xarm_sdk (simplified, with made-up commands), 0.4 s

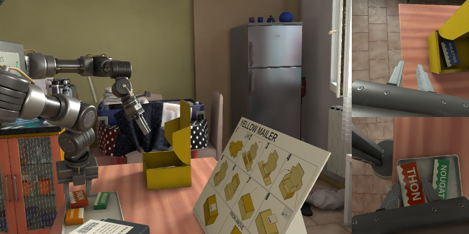R 381 -240 44, -13 42 -90, 95 30 0, 50. L 593 205 143, 46 -9 -88, -19 -98 0, 30. Base. Camera 600 -1280 420, 8 99 -15, 100 -9 -4
right.set_servo_cartesian([380.8, -240.5, 43.7, -179.8, -26.0, 107.3])
right.set_gripper_position(383)
left.set_servo_cartesian([592.6, 204.6, 143.0, 180.0, -27.9, -11.0])
left.set_gripper_position(234)
base.move(0.0, 0.0, 0.0)

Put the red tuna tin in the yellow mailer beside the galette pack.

right.set_servo_cartesian([393.8, -233.5, 116.9, -180.0, -26.0, 99.1])
right.set_gripper_position(345)
left.set_servo_cartesian([592.4, 204.8, 143.2, 180.0, -27.9, -11.0])
